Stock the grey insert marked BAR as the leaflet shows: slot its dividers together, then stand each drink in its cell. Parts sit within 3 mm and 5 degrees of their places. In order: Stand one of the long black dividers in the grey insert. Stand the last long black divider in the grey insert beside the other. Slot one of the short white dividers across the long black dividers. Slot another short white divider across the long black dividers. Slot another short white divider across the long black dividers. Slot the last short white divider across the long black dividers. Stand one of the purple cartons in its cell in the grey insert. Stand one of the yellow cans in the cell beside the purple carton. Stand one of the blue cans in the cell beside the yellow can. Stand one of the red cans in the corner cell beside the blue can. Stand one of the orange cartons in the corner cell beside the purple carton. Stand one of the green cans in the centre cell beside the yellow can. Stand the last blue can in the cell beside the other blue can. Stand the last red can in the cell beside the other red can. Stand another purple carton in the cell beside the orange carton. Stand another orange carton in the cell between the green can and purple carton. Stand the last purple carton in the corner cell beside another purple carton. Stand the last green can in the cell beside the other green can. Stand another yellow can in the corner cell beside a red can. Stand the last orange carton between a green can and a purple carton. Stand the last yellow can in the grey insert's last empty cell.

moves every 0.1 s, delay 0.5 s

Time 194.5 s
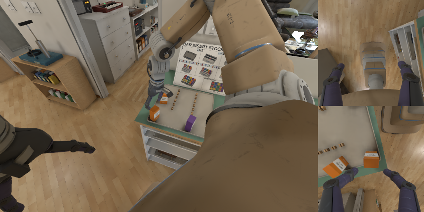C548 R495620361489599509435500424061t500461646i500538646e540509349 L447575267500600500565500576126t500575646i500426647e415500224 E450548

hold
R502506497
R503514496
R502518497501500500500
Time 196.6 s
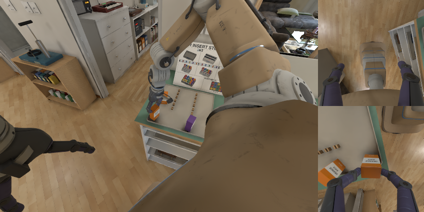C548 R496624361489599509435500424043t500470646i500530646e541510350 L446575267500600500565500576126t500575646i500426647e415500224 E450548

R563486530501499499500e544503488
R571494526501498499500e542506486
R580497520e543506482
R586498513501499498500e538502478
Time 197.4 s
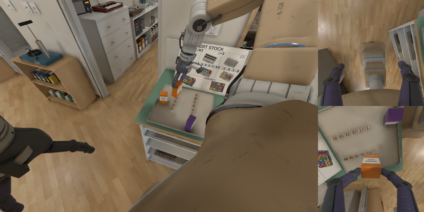C548 R535601382489599510439501421043t500470646i500529646e579504337 L446575267500600500565500576126t500575646i500426647e414499224 E450548

R583497468501499498500
R574498462501499498500
R567498457501499498500
R556498455
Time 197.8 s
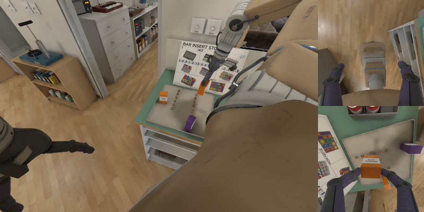C548 R574601382489599510440502420043t500470646i500529646e592502324 L446575267500600500565500576126t500575646i500426647e414500224 E450548

R549497454500499499500
R539498455500498499500
R531498457
R526498459500499499500
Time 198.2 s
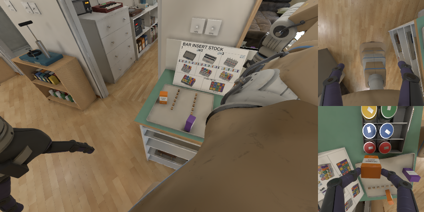C548 R608601368490599512442504419043t500470646i500529646e599500311 L446575267500600500565500576126t500575646i500426647e414500224 E450548

R520501463500499499500
R515504469500499499500
R510506479500499500500
R505507488
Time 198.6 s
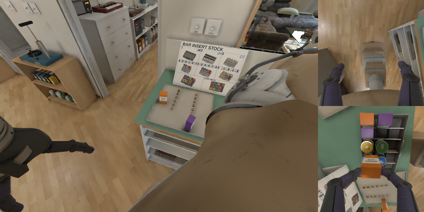C548 R627601349491599512444505417043t500470646i500529646e603498300 L446575267500600500565500576126t500575646i500426647e414500224 E450548

R502505494
R500500497500500499500
hold
hold
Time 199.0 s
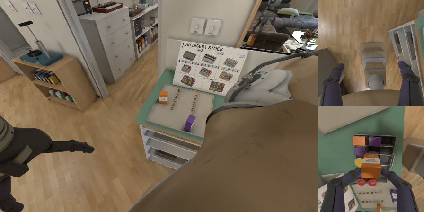C548 R635603335491599512445506417043t500470646i500529646e605499293 L446575267500600500565500576126t500575646i500426647e414500225 E450548

R500498499
hold
hold
hold
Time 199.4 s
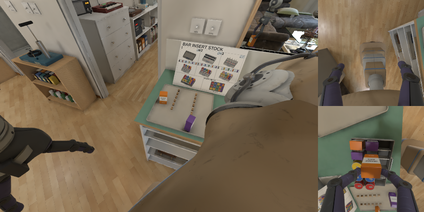C548 R636605333491599512446506416043t500470646i500529646e605500293 L446575267500600500565500576126t500575646i500426647e414500225 E450548

hold
R500504499
R500511499501501501500
R501516499
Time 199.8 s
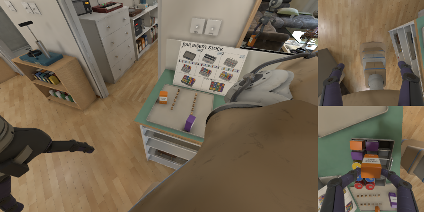C548 R636605333492599512446506416043t500470646i500529646e605500293 L446575267500600500565500576126t500575646i500426647e414500225 E450548

R501518499
R500517499
R499514499
R500510498
R500509498
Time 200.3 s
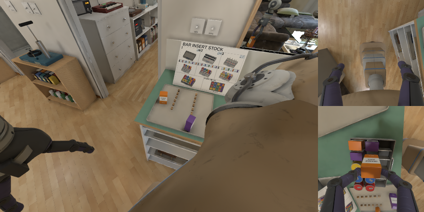C548 R637610333491599513445506417043t500470646i500529646e607503293 L446575267500600500565500576126t500575646i500426647e414500225 E450548

R500508498
R500508499
R500510499
R499511498500500499500
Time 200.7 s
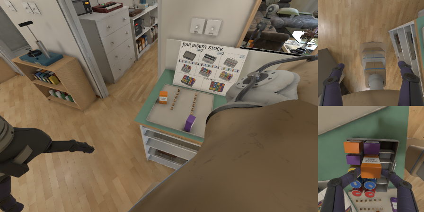C548 R636617333490599513445506417043t500470646i500529646e610508294 L446575267500600500565500576126t500575646i500426647e414500224 E450548

R500512499
R500513499
R500511499
R499507498
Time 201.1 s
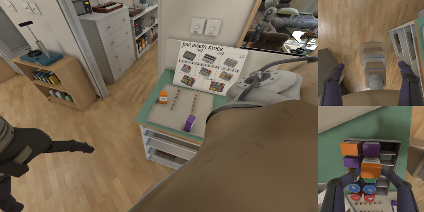C548 R637622333491599513445506417043t500470646i500529646e611511295 L446575267500600500565500576126t500575646i500426647e414500225 E450548

R500502498
R500499499
hold
hold
